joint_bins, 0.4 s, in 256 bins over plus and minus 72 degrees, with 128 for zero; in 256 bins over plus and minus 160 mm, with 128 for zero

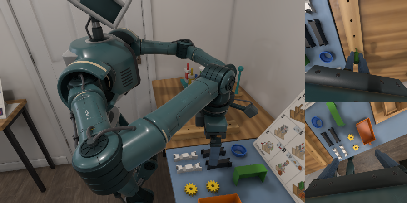R joints 95 65 -83 112 -84 100 -133, 413 -298 245, 0 0 -100, 0 -100 0, 110. L joints 81 15 -89 75 -98 87 50, 514 38 109, 0 1 -100, 18 98 1, 13. Torso joints 409. Base. Camera 324 -721 660, -13 84 -53, 99 11 -7

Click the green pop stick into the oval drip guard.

128 128 128 128 128 128 128 255 134 149 133 148 134 136 126 1 128 128 128 128
